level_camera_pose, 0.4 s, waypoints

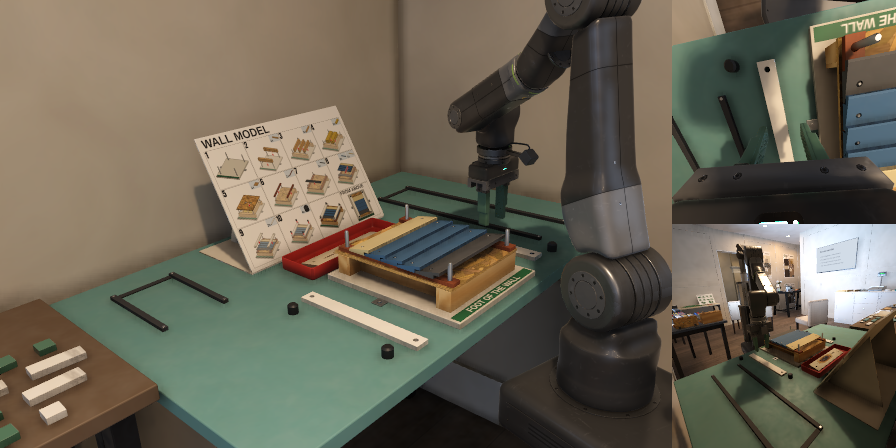R 305 470 1226, 1 100 0, -76 1 -65, 46. Base. Camera 534, -2 36 93, 100 5 0
R576617556501600500424501435046 B500500500

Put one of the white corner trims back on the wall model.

R580624557500600500431500428046
